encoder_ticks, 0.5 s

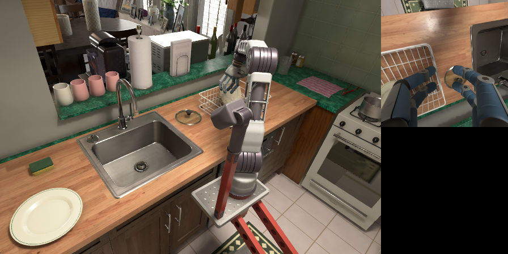R joints 37 13 94 13 81 -124, 692 -243 262, 2 25 -97, 11 96 25, 32, tips 18 -24 146, 18 24 146, -18 23 146, -18 -24 146. Torso joints 403. Base. Camera -170 706 920, 62 -50 -60, -59 -81 7
2473,2196,3118,2191,2972,638,32,18,-24,146,18,24,146,-18,23,146,-18,-24,146,403,0,0,2048

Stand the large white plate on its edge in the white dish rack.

2472,2196,3118,2190,2971,638,32,18,-24,146,18,23,146,-18,24,146,-18,-25,146,403,4,0,2163
